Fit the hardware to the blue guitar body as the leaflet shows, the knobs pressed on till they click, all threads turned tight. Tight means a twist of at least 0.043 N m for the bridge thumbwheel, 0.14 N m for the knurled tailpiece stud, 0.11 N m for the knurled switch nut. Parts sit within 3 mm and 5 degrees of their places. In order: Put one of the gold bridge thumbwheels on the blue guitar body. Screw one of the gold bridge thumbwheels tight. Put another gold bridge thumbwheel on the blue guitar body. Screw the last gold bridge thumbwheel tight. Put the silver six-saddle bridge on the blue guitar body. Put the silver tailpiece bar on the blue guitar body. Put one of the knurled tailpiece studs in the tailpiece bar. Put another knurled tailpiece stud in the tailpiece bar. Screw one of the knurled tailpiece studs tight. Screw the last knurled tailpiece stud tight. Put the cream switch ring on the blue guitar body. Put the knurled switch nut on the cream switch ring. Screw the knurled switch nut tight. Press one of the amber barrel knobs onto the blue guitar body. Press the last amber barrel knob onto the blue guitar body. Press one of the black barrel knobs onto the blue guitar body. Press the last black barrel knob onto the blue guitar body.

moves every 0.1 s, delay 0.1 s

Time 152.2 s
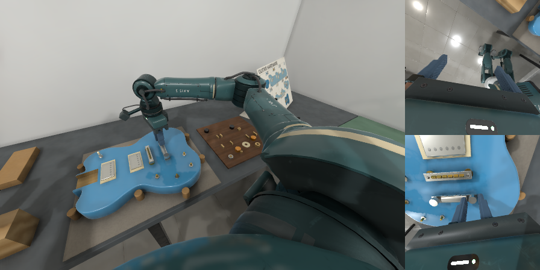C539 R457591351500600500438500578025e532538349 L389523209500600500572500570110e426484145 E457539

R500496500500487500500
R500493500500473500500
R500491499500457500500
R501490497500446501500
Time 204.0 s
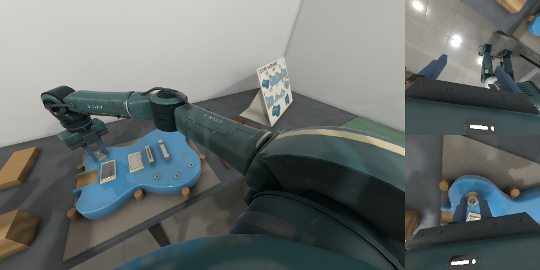C539 R405594335500600500546500589025e480539323 L389523209500600500572500570110e426484145 E457539

R500500500
R500500500500504500500
R500500500500525500500
R500500500500547499500
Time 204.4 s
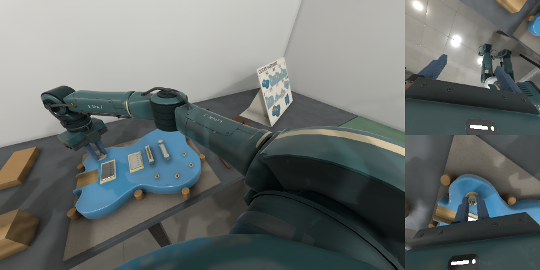C539 R405594335500600500538500593018e480539323 L389523209500600500572500570110e426484145 E457539

R500500500500557499500
R500500500500559500500
R500500500500560500500
R500500500500560500500
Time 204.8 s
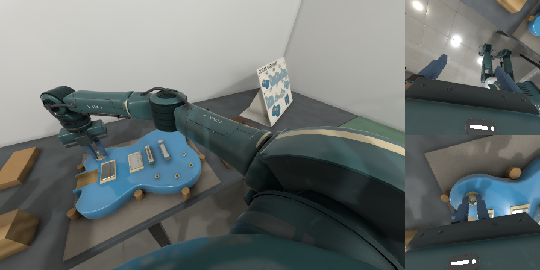C539 R405594335500600500591500541018e480539323 L389523209500600500572500570110e426484145 E457539

R500500500500559500500
R500500500499559500500
R499500500499560500500
R499500500500560500500
